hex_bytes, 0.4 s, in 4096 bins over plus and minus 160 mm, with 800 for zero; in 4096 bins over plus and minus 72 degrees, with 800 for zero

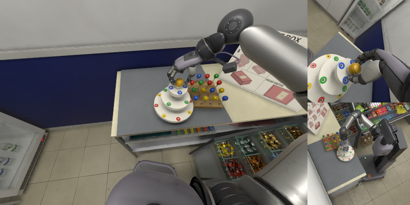R 98 294 290, 2 100 -2, -99 2 11, 36, tips 13 15 105, 20 63 105, 5 64 105, -8 34 55. Base. Head 9 56. Camera 512, 0 83 55, 100 0 0

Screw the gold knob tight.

7FB7FE8057FE7FB37EAAE80084D8078017C27FF8017BB801800800800800800800800800
